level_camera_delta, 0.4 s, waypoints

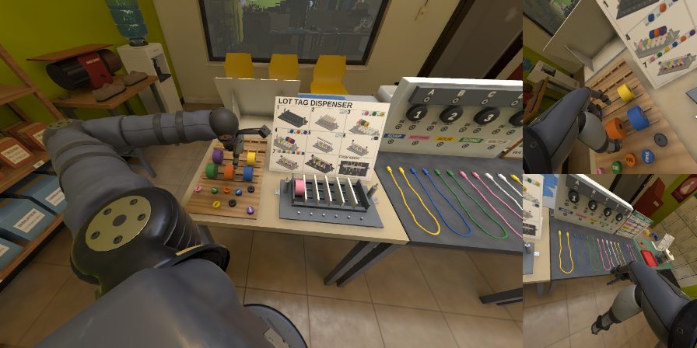R 524 173 70, 0 100 0, 72 0 70, 96, tips 15 -12 123, 21 106 124, 4 106 125, -13 107 122, -28 104 102. L -84 411 487, -5 100 0, -3 0 -100, 46, tips 11 -5 124, 21 -91 125, 6 -40 64, -9 -38 59, -21 -38 54. Base. Head 46 45. Camera 538, 0 71 70, 100 0 0

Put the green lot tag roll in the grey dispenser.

R500500500500500500500 L403506516500500496499t500500500i500500500m500500500r500500500l501500500 B500500500 E499500
